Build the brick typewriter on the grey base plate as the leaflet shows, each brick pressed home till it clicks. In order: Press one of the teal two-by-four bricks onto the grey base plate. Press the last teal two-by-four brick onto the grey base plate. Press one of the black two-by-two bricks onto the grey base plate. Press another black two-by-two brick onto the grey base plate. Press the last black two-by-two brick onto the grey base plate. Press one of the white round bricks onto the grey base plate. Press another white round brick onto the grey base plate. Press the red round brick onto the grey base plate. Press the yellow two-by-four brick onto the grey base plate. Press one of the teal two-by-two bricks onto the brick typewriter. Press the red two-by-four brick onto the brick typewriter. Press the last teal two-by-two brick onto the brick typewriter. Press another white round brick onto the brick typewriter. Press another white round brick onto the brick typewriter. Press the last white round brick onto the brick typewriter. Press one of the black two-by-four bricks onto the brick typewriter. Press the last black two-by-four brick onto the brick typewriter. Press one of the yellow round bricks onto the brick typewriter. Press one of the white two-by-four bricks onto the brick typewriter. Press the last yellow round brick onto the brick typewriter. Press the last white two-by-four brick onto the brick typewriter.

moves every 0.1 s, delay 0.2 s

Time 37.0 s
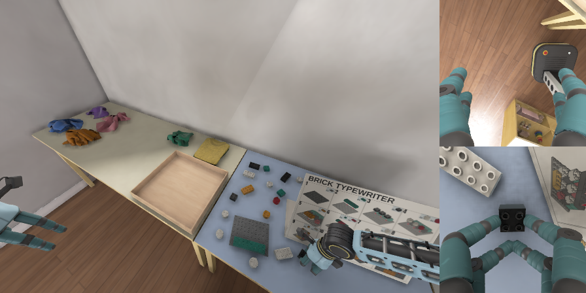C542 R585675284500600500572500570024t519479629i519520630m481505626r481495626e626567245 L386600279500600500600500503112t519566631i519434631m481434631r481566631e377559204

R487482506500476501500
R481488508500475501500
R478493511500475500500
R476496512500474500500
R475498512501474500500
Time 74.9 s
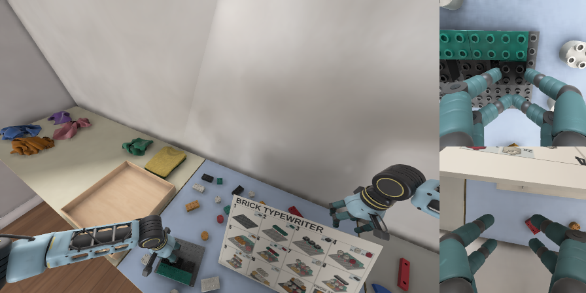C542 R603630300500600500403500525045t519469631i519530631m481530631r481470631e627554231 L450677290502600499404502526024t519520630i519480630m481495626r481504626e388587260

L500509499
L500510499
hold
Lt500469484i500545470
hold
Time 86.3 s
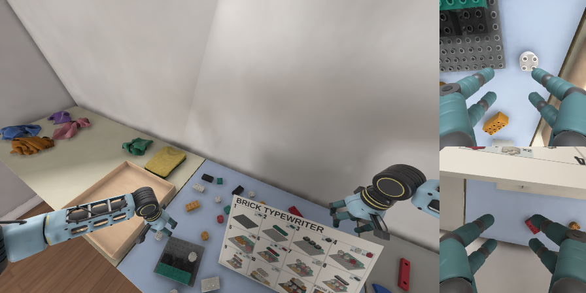C542 R603630300500600500403500525045t519469631i519530631m481530631r481470631e628553230 L440668310501600500406501535046t519531631i519469631m481469631r481531631e387582263

L496513501
hold
hold
L500500499
hold
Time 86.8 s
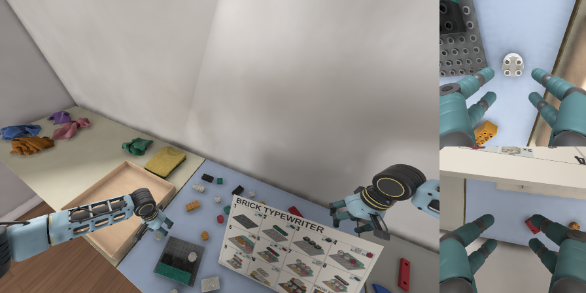C542 R603630300500600500403500525045t519469631i519530631m481530631r481470631e627553230 L437674311500600500407500537046t519531631i519469631m481469631r481531631e388584263

hold
L500506499
L500512499501501500500t500496500i500504500m500504500r500496500
L500516499t500492499i500512498m500512498r500488498
L500514499t500496500i500503500m500504500r500497500
L499508499500500500500t500490498i500515496m500516496r500485496
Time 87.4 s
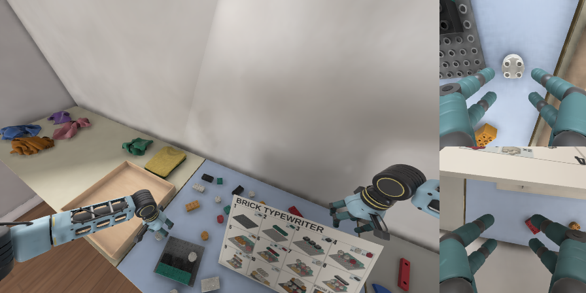C542 R603630300500600500403500525045t519469631i519530631m481530631r481470631e627553230 L437677311500600500407500537039t519528631i519472631m481472631r481528631e389585264

Lt500502501i500497501m500497501r500503501
L500501499t500502501
Lt500503501i500496502m500500502r500499502
Lt500488497i500517495m500517495r500483495
Lt500475491i500536484m500536483r500465484
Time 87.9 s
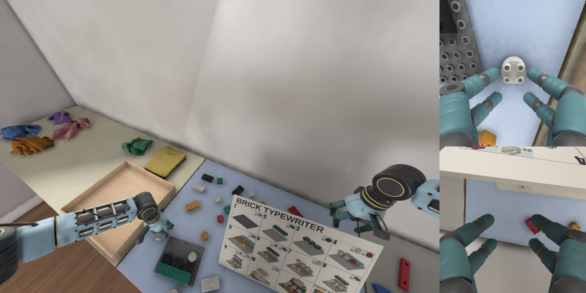C542 R603630300500600500403500525045t519469631i519530631m481530631r481470631e627553230 L437679311500600500407500537035t519526631i519475631m481477631r481523631e390586264

L499500499t500496500i500504500m500501500r500499500
Lt500492498i500514496m500506499r500495499
Lt500481492i500529486m500515492r500485492
L500500499t500472486i500541475m500530479r500470480
Lt500471485i500542472m500529478r500471479
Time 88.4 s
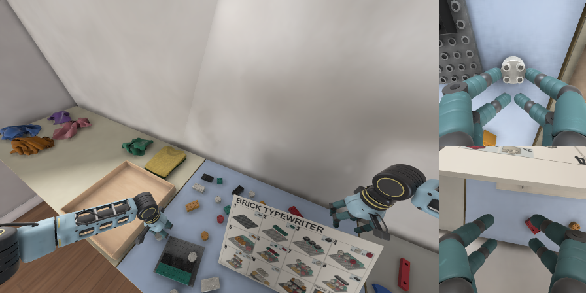C542 R603630300500600500403500525045t519469631i519530631m481530631r481470631e627553230 L437679311500600500407500537025t519522630i519480631m481494627r481507626e390586264

L500500499t500470485i500545470m500530477r500470478
Li500545469
hold
Lr500471477
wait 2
L499492499
L500483499
L501472499500499500500
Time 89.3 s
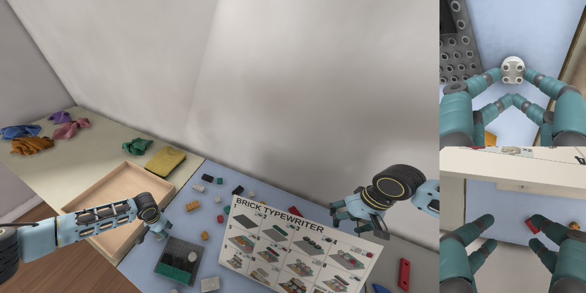C542 R603630300500600500403500525045t519469631i519530631m481530631r481470631e627553230 L437678311500600500407500537024t519520629i519480630m481495626r481505626e390586264

L504466497500498500500
L512470492500497499500e494488501
L521478486
L534487479499497499500
L544492473499496499500
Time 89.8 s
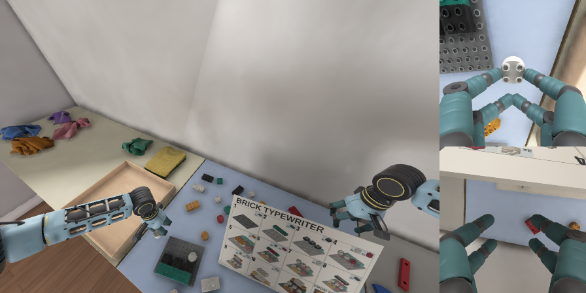C542 R603629300500600500403500525045t519469631i519530631m481530631r481470631e627553230 L441667308501600501406500535024t519520629i519480630m481495626r481505626e387581263

L550495470499496499500
L550497470499496499500
L542502474499496499500
L532507480
L519513488500497499500
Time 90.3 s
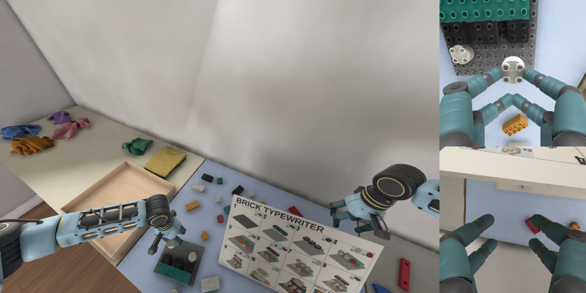C542 R603629300500600500403500525045t519469631i519530631m481530631r481470631e627553230 L460666297501600499404502529024t519520629i519480630m481495626r481505626e392586267

L509516493500498499500
L503513497
hold
hold
hold
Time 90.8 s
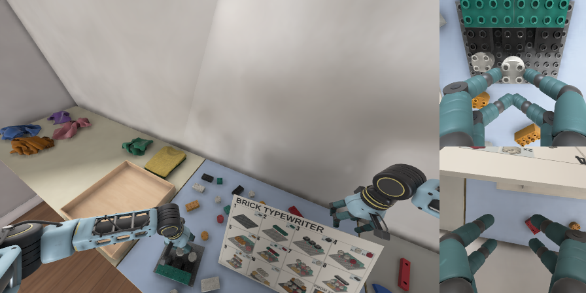C542 R603629300500600500403500525045t519469631i519530631m481530631r481470631e627553230 L464671295502600499404502527024t519520629i519480630m481495626r481505626e396590268

L499500499
hold
L499502499500500499500
L498507499
L498511499499500498500
L498513499
L499512498t500471486i500545468
L499510498
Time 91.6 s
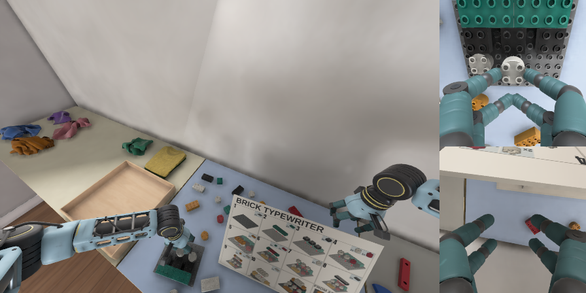C542 R603629300500600500403500525045t519469631i519530631m481530631r481470631e627553230 L464674295504600498404504527024t519520629i519480630m481495626r481505626e396591267

L499507498
L499506498
L499504499
hold
hold
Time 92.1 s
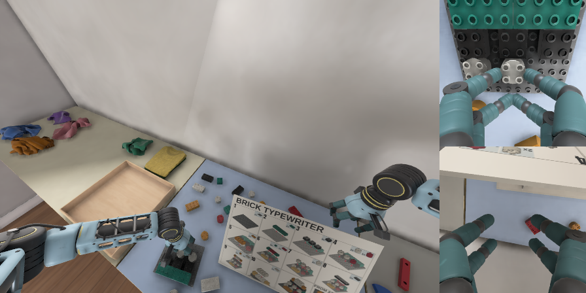C542 R603630300500600500403500525045t519469631i519530631m481530631r481470631e627553230 L463677295504600498404505527024t519520629i519480630m481495626r481505626e397592267

hold
L499504499
L499507499
L499509499
L499510499
